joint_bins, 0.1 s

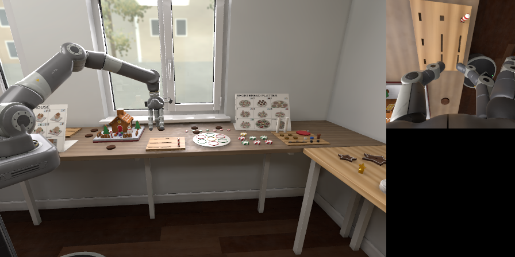R joints -34 54 -49 75 13 79 96, 717 46 146, 0 -10 -99, -69 -72 7, 25, tips 0 -25 176, 30 122 159, 0 23 178, -30 125 157. Torso joints 764. Base. Camera 15 -875 505, 70 64 -32, 67 -74 -1

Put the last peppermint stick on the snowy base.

137 133 128 120 127 130 125 43 128 128 128 128 128 128 128 128 128 128 128 128 128 128 128 128
